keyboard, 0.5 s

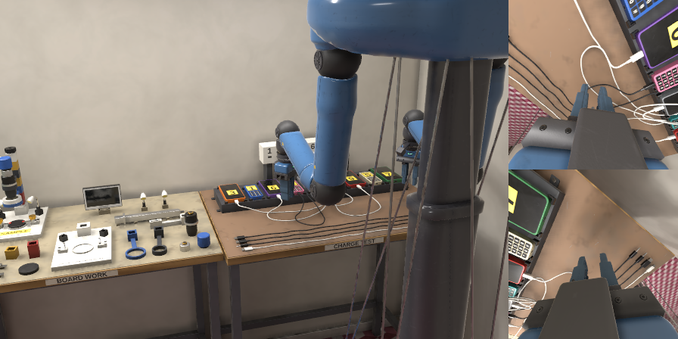R 541 703 1792, 0 100 -1, 86 0 -52, 26. L 95 701 1680, 0 100 0, 51 0 86, 21. Base. Camera 1608, -1 34 94, 100 3 0

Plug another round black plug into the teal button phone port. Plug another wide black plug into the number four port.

B 1 2 0.0
